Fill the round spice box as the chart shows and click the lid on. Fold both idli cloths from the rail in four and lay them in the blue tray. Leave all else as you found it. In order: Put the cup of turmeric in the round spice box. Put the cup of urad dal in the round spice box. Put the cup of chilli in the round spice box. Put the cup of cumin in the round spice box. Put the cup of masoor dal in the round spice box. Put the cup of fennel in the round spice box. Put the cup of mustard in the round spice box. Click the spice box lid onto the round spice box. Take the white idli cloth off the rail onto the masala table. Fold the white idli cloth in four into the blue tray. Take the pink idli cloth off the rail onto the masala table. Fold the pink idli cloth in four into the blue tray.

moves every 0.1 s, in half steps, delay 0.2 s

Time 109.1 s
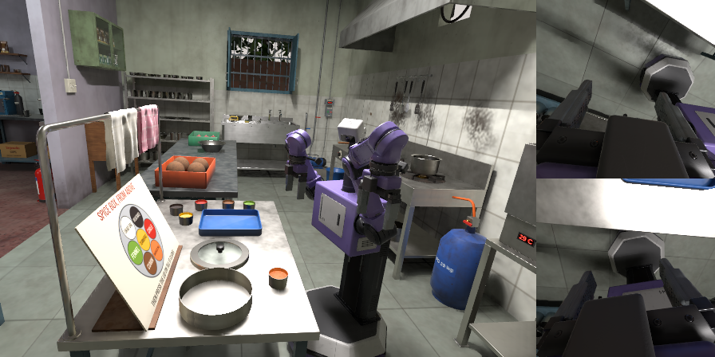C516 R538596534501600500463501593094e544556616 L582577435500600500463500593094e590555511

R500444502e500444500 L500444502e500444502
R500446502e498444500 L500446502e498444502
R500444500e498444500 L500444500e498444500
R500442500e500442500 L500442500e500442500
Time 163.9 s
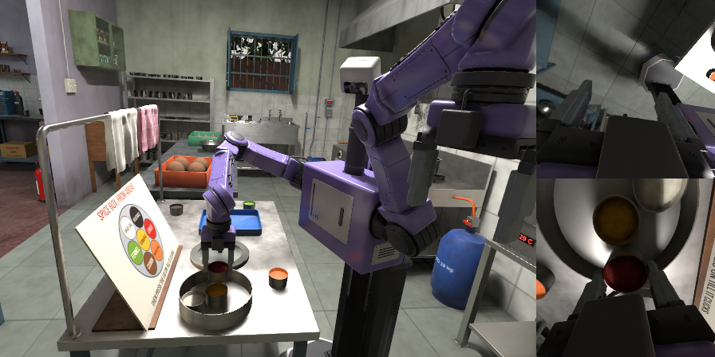C516 R476626439500600500401500490060e476548520 L562531331500600500456500590094e564509408

R500514500
R500514500
R500514500
R500516500
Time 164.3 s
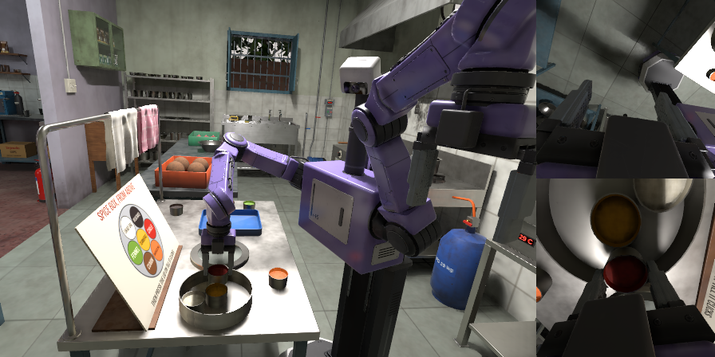C516 R476629439500600500401500490060e475549520 L562531331500600500456500590094e564509408

R500516500e495514497
R500516500
R500514500
R500512500
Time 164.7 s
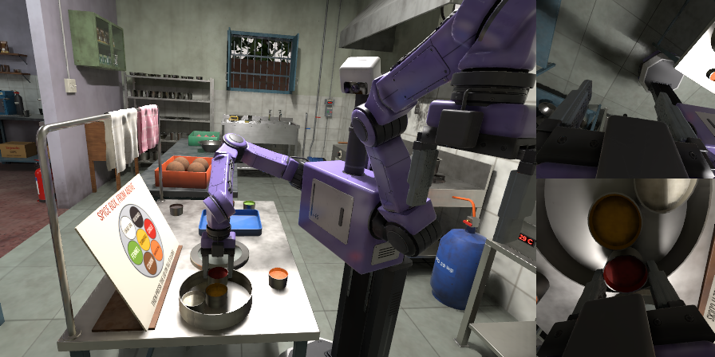C516 R476631439500600500401500490060e475550519 L562531331500600500456500590094e564509408

R500512500
hold
R500506500
R500500500
